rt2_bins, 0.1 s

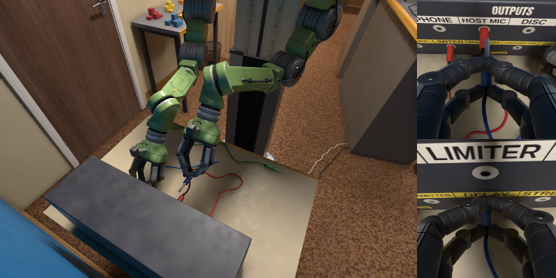R 661 -83 71, 64 1 -77, 1 -100 0, 0, tips 18 -3 145, 18 6 146, -18 9 146, -18 -8 146. L 599 56 163, 64 0 -77, 0 -100 0, 0, tips 18 2 145, 18 -6 146, -18 -8 147, -18 8 147. Base. Camera 877 272 662, -59 -34 -73, -48 88 -2

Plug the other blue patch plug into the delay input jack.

0 129 128 128 128 128 128 255 128 120 134 128 137 137 128 137 137 128 120 137 128 128 128 128 128 128 254 128 128 128 128 128 128 128 128 128 128 128 128 128 128 128
